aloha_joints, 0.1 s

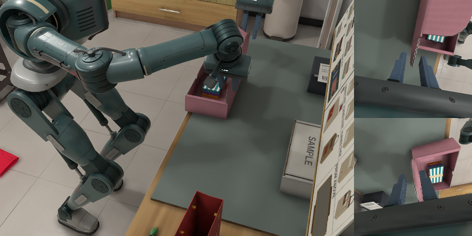R joints 95 28 -82 61 -73 89 -55, 589 -136 168, 0 38 -93, -100 0 0, 26. L joints 88 28 -68 62 97 -95 -54, 586 145 167, 0 -37 -93, -100 0 0, 25. Torso joints 301. Base. Camera 754 -1030 851, -25 70 -67, 94 33 0
[1.533, 0.487, -1.185, 1.086, 1.685, -1.665, -0.943, 0.23, 1.656, 0.493, -1.430, 1.069, -1.271, 1.546, -0.967, 0.24, 0.301, 0.000, 0.000, 0.000]

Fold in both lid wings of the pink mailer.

[1.518, 0.489, -1.196, 1.099, 1.682, -1.641, -0.938, 0.00, 1.639, 0.491, -1.435, 1.078, -1.278, 1.525, -0.965, 0.00, 0.302, 0.000, 0.000, 0.000]
